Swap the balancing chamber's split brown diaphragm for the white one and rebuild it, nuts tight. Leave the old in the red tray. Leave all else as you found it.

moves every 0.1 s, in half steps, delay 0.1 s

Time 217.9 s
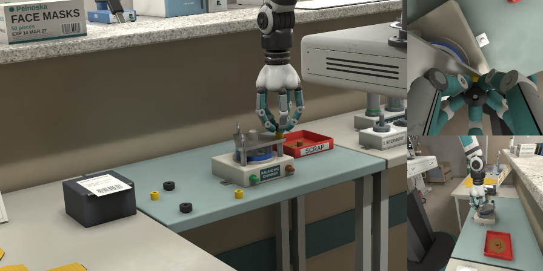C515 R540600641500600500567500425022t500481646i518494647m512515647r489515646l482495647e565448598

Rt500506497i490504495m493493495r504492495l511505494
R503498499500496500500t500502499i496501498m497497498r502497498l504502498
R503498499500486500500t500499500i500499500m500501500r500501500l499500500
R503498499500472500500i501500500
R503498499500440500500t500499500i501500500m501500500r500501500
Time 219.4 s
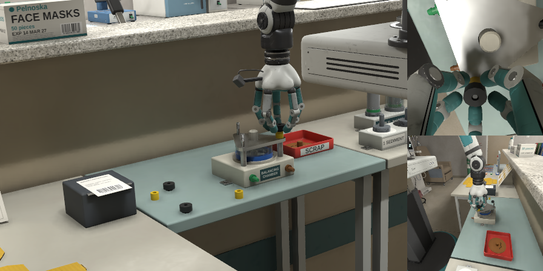C515 R540600641500600500552500586033t500476646i523492647m515519647r486520646l477493647e565448598

R502498501500394500500
R503500499500396500500
R503500499500396500500
R503498499500394500500
R503498499500394500500
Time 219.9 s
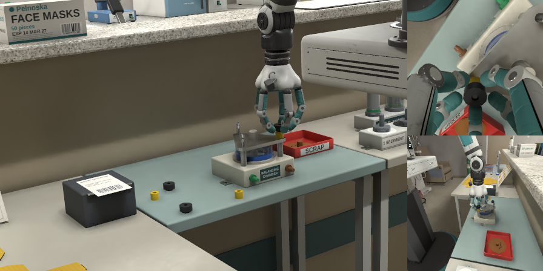C515 R540601641500600500459500591033t500476646i523492647m515520647r486520646l477493647e565449598

R503498499500394500500
R503498499500396500500
R500498500500396500500
R500498500500394500500
R503498499500394500500
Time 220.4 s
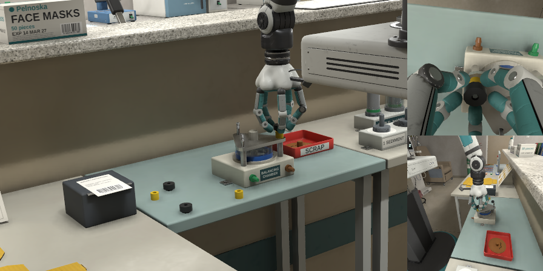C515 R540600641500600500402500517033t500476646i523492647m515520647r486520646l477493647e565448598

R503498499500394500500
R503498499500394500500
R503500499500396500500
R503500499500396500500
R502498501500394500500
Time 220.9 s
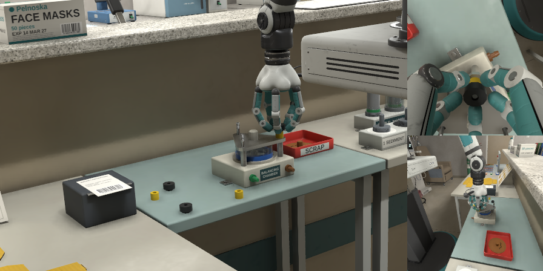C515 R540601641500600500430500429033t500476646i523492647m515520647r486520646l477493647e565448598

R502498501500396500500
R503498499500426500500
R503498499500466500500
hold
hold
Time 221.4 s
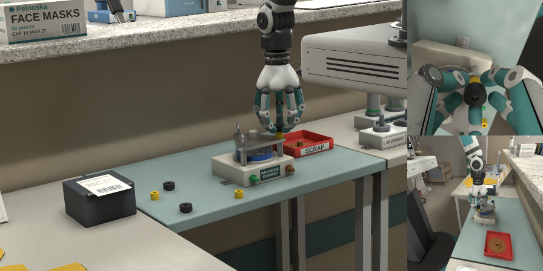C515 R540600641501600500486500401033t500476646i523492647m515520647r486520646l477493647e565449598

Ri499500500m499499500l501500500
R503498499499504502500t500503500i496502500m497496500r502497500l505501500
R503498499500510500500t500504500i495502500r503496500l505502500
R503498499500522500500t500504500i495502500m496496500l506502500
R501500498500554500500t500504501i495502500m496495500r503496500l506502500
R501500498502588501500t500499501i499500500m498497500r500499500l501500500
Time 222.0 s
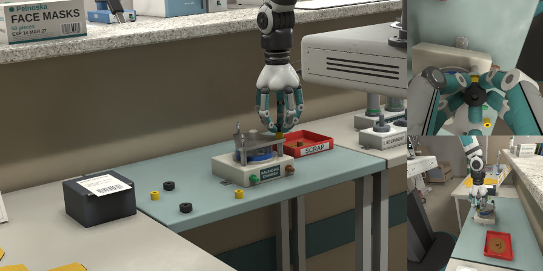C515 R541600641500600500478500402026t500479646i519494647m512517647r488517647l481494647e565448598

R503500499500604500500t500505497i492503495m495493495r504493496l508502495
R502500501500606500500t500510493i484506490m490487490r508487491l516505490
R502500501500606500500t500515491i479508486m487483486r512482487l522507486
R502498501500606500500l521506487
R502496501500606500500t500513493i481509488r510483489
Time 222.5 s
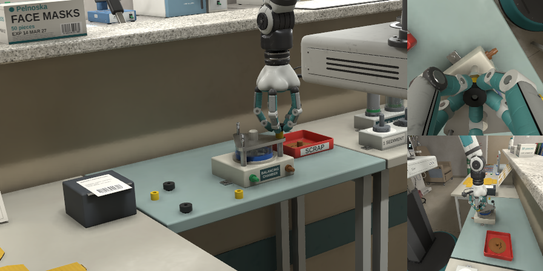C515 R540601641500600500410500456022t500481645i517493646m511514646r490516646l482495646e565449598

R502496501500606500500l521505487
R502496501502606501500r509482489
R502496501502606501500
R502496501500606500500
R502496501500606500500
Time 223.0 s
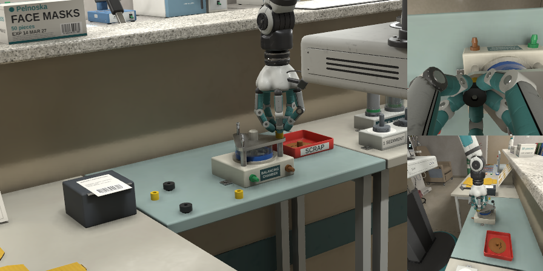C515 R540601641500600500413500550021t500481645i517493646m511514646r490516646l482495646e565449598

R503496499500608500500
R503496499500606500500
R503496499500606500500
R503496499500606500500i482510488m488485488r508482489l522505487
R503496499502606501500
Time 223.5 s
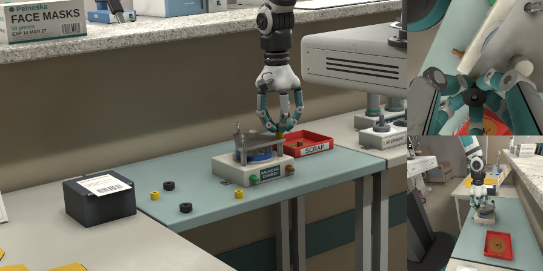C515 R540601641501600500483500599021t500481645i517493646m511514646r490516646l482495646e565449598

R503496499502608501500
R503496499500608500500
R503496499499606502500i482512488r507481489l522503487
R503496499500606500500
R502496501500608500500i483515488m484487489r505480489l522499488
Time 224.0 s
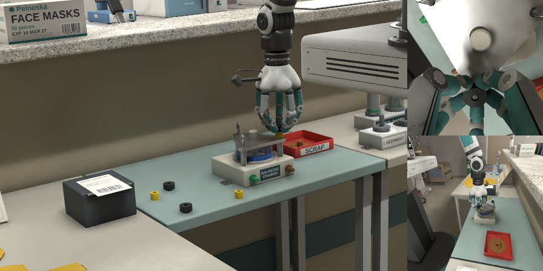C515 R540601641500600500578500562021t500482645i516491646m513512646r491517646l482497646e565449598

R502496501500606500500i483517488m482489489l522496488
R502496501502582501500i484519488m480490489r503479489l523493488
R503498499500496500500i484521487m479491488l523491487
Ri485522487m478492488r501478489l524489487
hold
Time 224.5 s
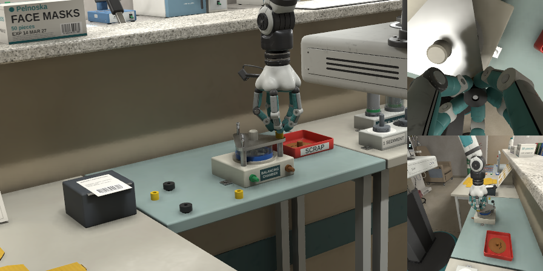C515 R540601641500600500600500505021t500482645i516490646m514511646r492516645l482499646e565449598

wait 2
R503498499500502500500t500511494i483516488m484489489r507484490l523495488
Rt500505497i493508495m493495496r502492496l511497495
Rt500499500i500501500m500501500r500499500l500499500
Ri501500500r499500500l499499500
Ri501501500m499501500r499500500
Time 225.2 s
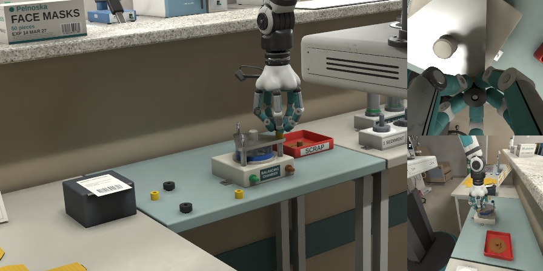C515 R541601641500600500599500513023t500480646i517489646m515513646r490517646l481498646e565449598

Rt500499500i501501500m499501500l500499500
Rt500498500i502501500m500502500r498501500l499498500
Rt500495500i507501500m502506500r496504500l495496500
R503496499t500494501i508502500m502508500r495504500l494495500
R503492499t500496501m501506500r497503500l495496500
R503480499i503501500l498498500
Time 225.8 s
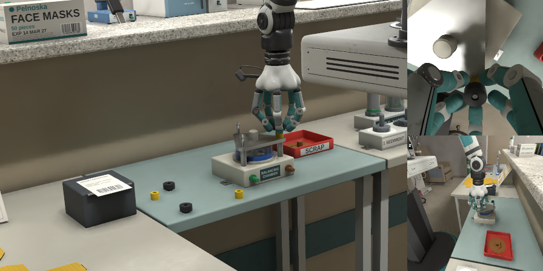C515 R541601641500600500599500512034t500475646i524491646m516519646r486520646l476494646e565449598

R501468498502498501500l500499500
R492454487502480501500
R483450474500458500500
R468460454498436499500i500501500
R458478441498420499500
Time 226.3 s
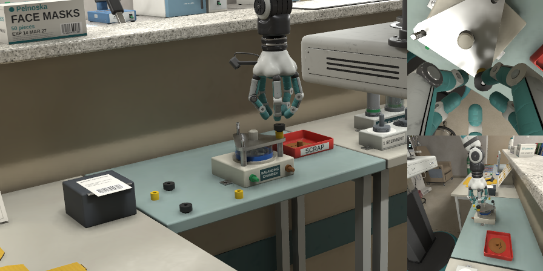C515 R538591637500600500595500532037t500474647i526491646m516521646r485521646l475492646e566442592

R453492437500414500500
R455500437499414502500
R458504441499414502500
R462508442500414500500
R461514444500414500500
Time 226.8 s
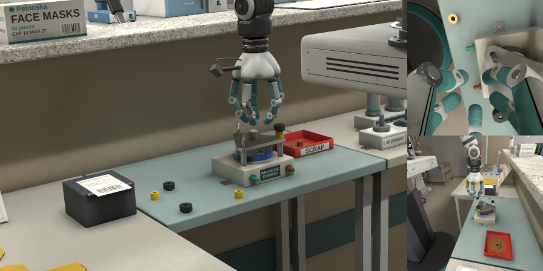C515 R526590621500600500543500590037t500474647i526492646m516521646r485521646l475492646e560439583

R462520446498414499500
R464530449497414501500
R467540452499414502500
R473556458499414502500
R479566468500418500500
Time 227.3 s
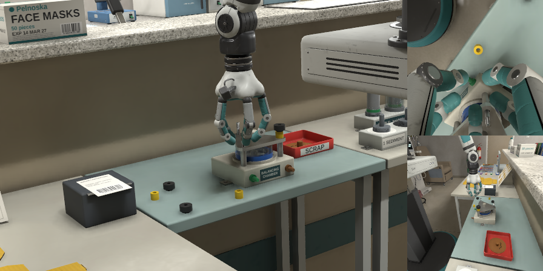C515 R515598607500600500466500594037t500474647i526492646m516521646r485521646l475492646e551443579

R489562482500434500500
R497548491499454502500
R501524496499476502500
R503506499
hold
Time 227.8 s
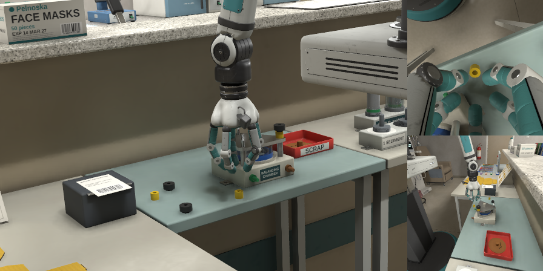C515 R513611603500600500428500570037t500474647i526492646m516521646r485521646l475492646e541453582

hold
R502516501
R503538503
R506558502
R504564501
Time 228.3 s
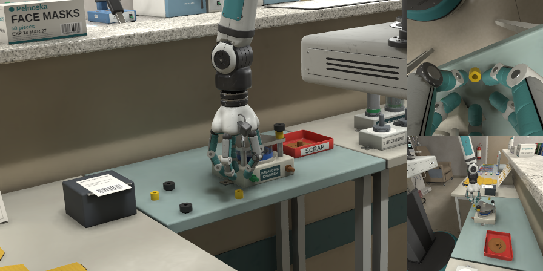C515 R513617603500600500429500570037t500474647i526492646m516521646r485521646l475492646e540456584

R503554499
R502536501
R504516499
hold
R502498501
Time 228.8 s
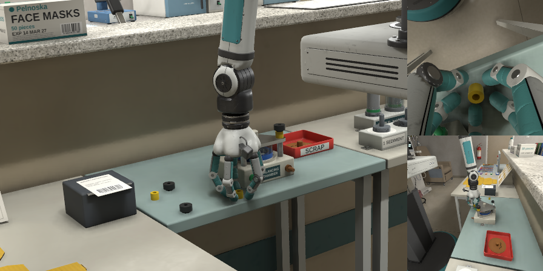C515 R513627604500600500429500570037t500474647i526492646m516521646r485521646l475492646e535466587

hold
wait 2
R503498499500498500500t500504500i497501500m498498500r501498500l503501500
R503498499500496500500t500505500i496501500m497497500r502497500l504501500
Rt500505500i495501500m497497500l505501500
R502498501500500500500t500505500i495501500m497496500r502497500l505501500
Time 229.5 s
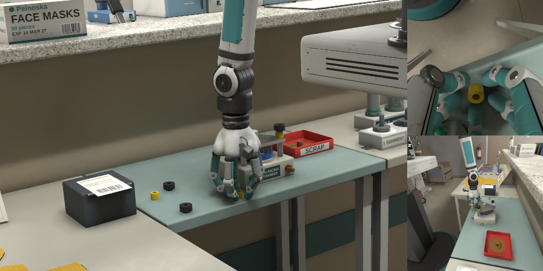C515 R513627604500600500427500569031t500477647i523493647m514519646r486519646l477493647e535466587

R502498501500502500500t500505500i495501500m497496500r502497500l505501500
Rt500505500i495502500m497496500r502497500l505502500
Rt500505500i495502500m497496500r502497500l505502500
Rt500505500i495502500m497496500r502496500l505502500
Rt500505500i495502500m497496500r502496500l505502500
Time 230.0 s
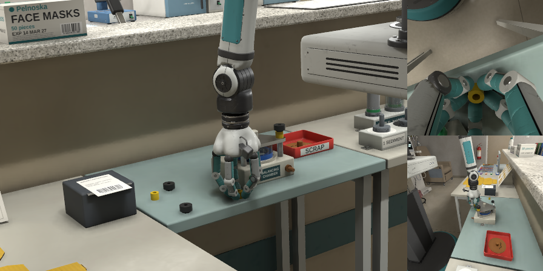C515 R513627604500600500428500569019t500485647i516495647m510514647r489515646l484495647e535466588

Rt500501500i495502500m499500500r503496501l505502500
Rt500502499i498501499m498498499r501499500l502501499
R503496499t500505497i494502496m496493496r504496497l507502496
R503480499500494500500t500509495i489503493m493489493r506492493l511503493
R502458501499484502500t500507496i490503494m494490494r506493494l510502494
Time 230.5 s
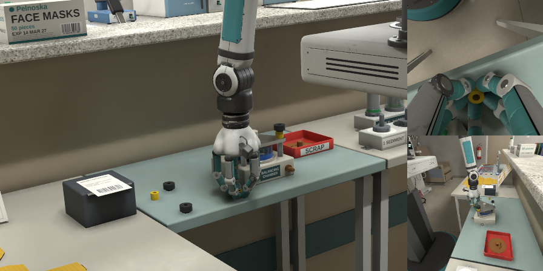C515 R513627604501600500428500569015t500487647i514496647m510513647r490513647l486496647e535466587

R503430505499462502500i491503495l509502495
R506410508500442500500m494492495r505494496
R507400519500428500500m493491495
R507400532500422500500t500508496i490504494m493490493r506493495l511503494
R512410550500420500500i489505493m492489492r507492494l512503493
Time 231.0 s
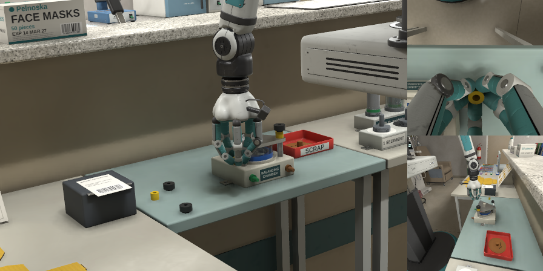C515 R514606607500600500404500529014t500487647i514495647m509513647r490513646l486496647e544451583

R516426568501420498500t500509495i488505493m492488492r507491494
R518456577501430498500m492489493
R516482574500446500500
R512506550500466500500
R507518523500482500500
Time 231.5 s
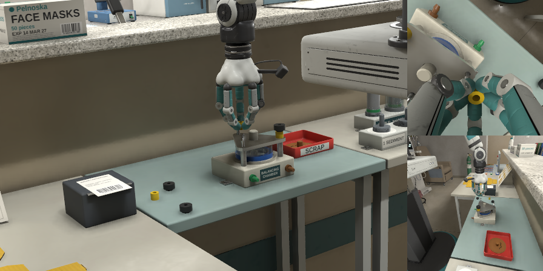C515 R517593625500600500405500469014t500487646i513496646m509513647r490513646l487496647e555444584

R505514504501492498500
R502504501
R503498499502500501500
R503498499
hold
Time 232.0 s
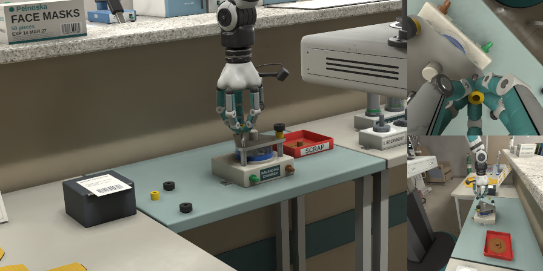C515 R518596626501600500407500464014t500487646i513496646m509513647r490513646l487496647e554446587

hold
hold
R504500499
R506500502
R506502502
R504506501
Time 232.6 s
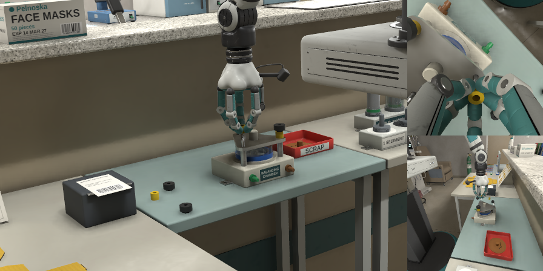C515 R518596626500600500407500464014t500487646i513496646m509513647r490513646l487496647e554446587

R503510499r508492495l513502493
R503510499
R503510499
R503508499
R503508499
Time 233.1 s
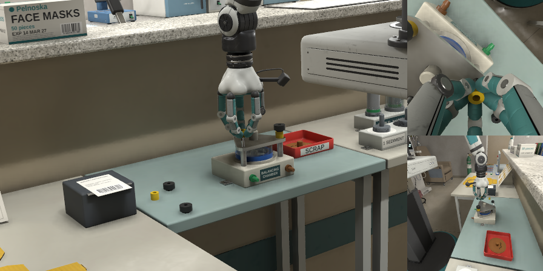C515 R518599626500600500407500464014t500487646i513496646m509513647r490513646l487496647e553448588

R503508499
R503510499
R502510501
R504510501
R504508499
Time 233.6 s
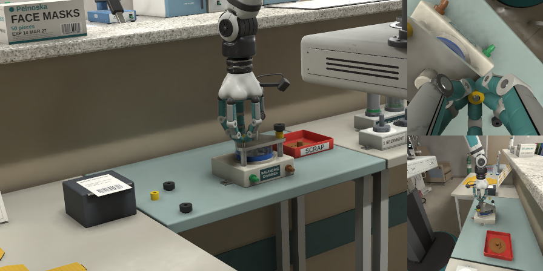C515 R518602626500600500407500464014t500487646i513496646m509513647r490513646l487496647e552450590

R503508499
R503510499
R502508501t500508496i489506493m493488492r508492493
hold
hold
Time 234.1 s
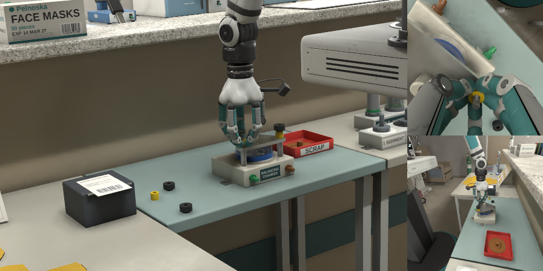C515 R518604626500600500407500464014t500487646i514496646m509513647r491513646l487496647e551452591

R503498499
hold
Rt500504498i494503497m496494497r504496498l506501497
R503498499499498502500t500499500i499500500m500499500r500500501l501500500
Ri501500500m500501500r500501500l499500500
R502498501500500500500t500499500
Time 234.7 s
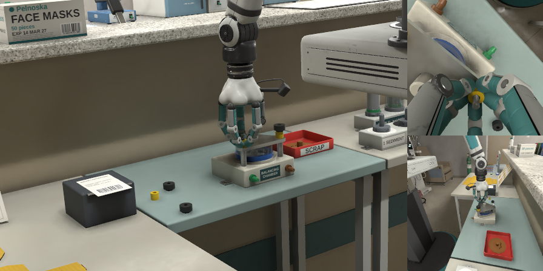C515 R518604626500600500407500463015t500487647i514495647m510513647r490513646l486496647e551452591

R502498501500502500500i501500499m500501499r500501499l499500499
Rt500499499i501500499m501501499r499501499l499499499
Rt500495499i505499499m503504499r497504499l495498499
Rt500490500i508498500m506507500r495508500l492497500
Rt500488500i510497500m506508500r493510501l490496500
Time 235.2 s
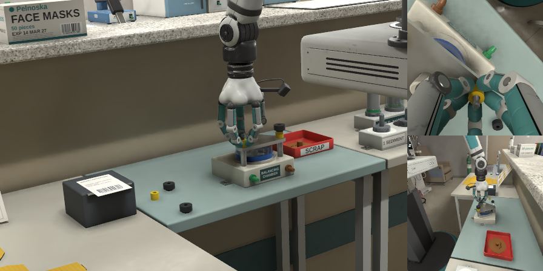C515 R518604626500600500407500464020t500484646i516495646m511515646r489515645l484495646e551452591

R503496499r495507502l492497501
R503486499t500496500m501502500r498503501
R503472499
R503460499500498500500r501499500
R499450496500494500500
